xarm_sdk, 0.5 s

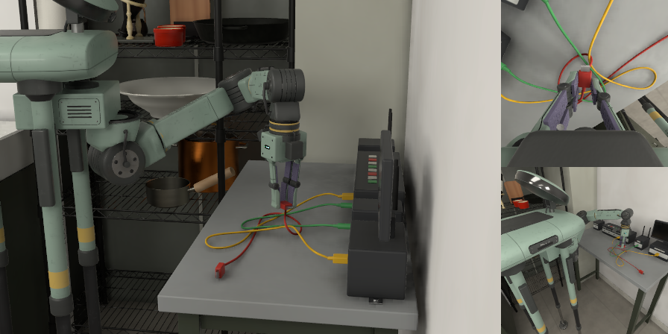R 614 -189 958, -2 2 -100, -84 -54 1, 20. Base. Camera 538 -1602 1426, 1 96 -27, 100 -1 -1
arm.set_servo_cartesian([613.6, -188.9, 958.5, 179.5, 1.5, -57.2])
arm.set_gripper_position(141)
base.move(0.0, 0.0, 0.0)

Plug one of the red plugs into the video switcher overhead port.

arm.set_servo_cartesian([671.8, -55.3, 957.5, 180.9, 3.0, -24.6])
arm.set_gripper_position(0)
